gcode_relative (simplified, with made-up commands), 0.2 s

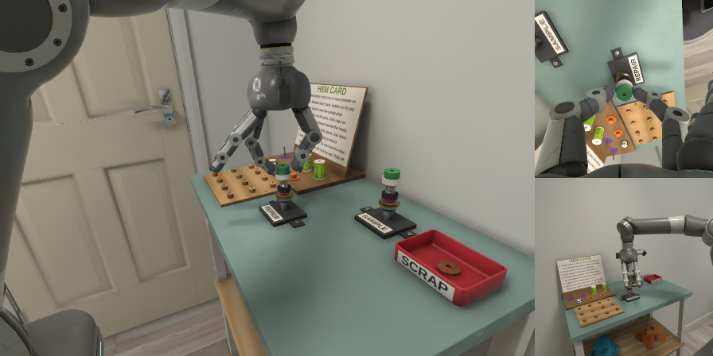R 548 121 115, 0 0 -100, -90 44 0, 30, tips 0 -28 176, 30 125 157, 0 25 178, -30 125 157. Base. Camera 293 -341 300, 40 84 -38, 89 -46 -8

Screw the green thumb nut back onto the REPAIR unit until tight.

G91 G1 X0.0 Y0.0 Z0.0 A0.0 B0.0 C0.0 S10.3
M100 (thumb) 0.0 11.3 0.1
M100 (middle) 0.0 -11.6 0.1
